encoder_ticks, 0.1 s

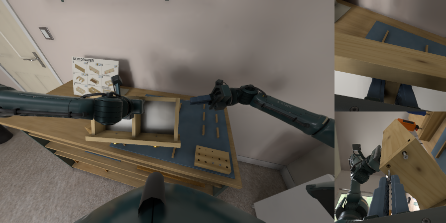R joints 56 61 -62 97 -22 57 -22, 461 -139 281, 1 100 -9, 42 -8 -90, 6. L joints 101 39 -108 126 32 -70 95, 510 88 244, 82 -15 -56, -18 -98 1, 14. Torso joints 465. Base. Head -5 42. Camera 114 -7 550, 74 -7 -67, -9 -100 0
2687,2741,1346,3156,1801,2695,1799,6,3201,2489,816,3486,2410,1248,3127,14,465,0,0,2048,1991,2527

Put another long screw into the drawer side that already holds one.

2686,2743,1346,3159,1800,2694,1799,0,3206,2490,819,3488,2424,1247,3122,0,466,0,0,2048,1989,2527
